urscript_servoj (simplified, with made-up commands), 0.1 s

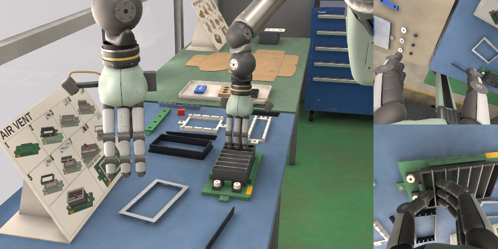R joints 82 53 -116 116 -54 -14 57, 398 -221 70, 0 15 -99, -1 99 15, 5, tips 0 -12 145, 23 10 147, 0 10 147, -23 10 147. L joints -35 128 28 111 -66 23 -114, 479 391 325, -1 1 -100, 34 -94 -1, 126, tips 0 76 145, 23 -74 147, 0 -74 147, -23 -74 147. Torso joints 891. Base. Camera 166 1087 679, 26 -88 -38, -96 -28 -2
right: servoj([1.4288, 0.9309, -2.0275, 2.0321, -0.9484, -0.2433, 0.9942])
right: rq_move(246)
right: set_thumb([0.000, -0.012, 0.145])
right: set_index([0.023, 0.010, 0.147])
right: set_middle([0.000, 0.010, 0.147])
right: set_ring([-0.023, 0.010, 0.147])
left: servoj([-0.6126, 2.2372, 0.4805, 1.9309, -1.1546, 0.4074, -1.9944])
left: rq_move(0)
left: set_thumb([0.000, 0.076, 0.145])
left: set_index([0.023, -0.074, 0.147])
left: set_middle([0.000, -0.074, 0.147])
left: set_ring([-0.023, -0.074, 0.147])
set_torso([0.891])
set_base([0.000, 0.000, 0.0000])

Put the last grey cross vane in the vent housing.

right: servoj([1.4540, 0.9455, -2.0136, 2.0609, -0.9797, -0.2306, 1.0154])
right: rq_move(227)
right: set_thumb([0.000, -0.017, 0.145])
right: set_index([0.023, 0.014, 0.146])
right: set_middle([0.000, 0.014, 0.146])
right: set_ring([-0.023, 0.014, 0.146])
set_base([0.000, 0.000, 0.0002])
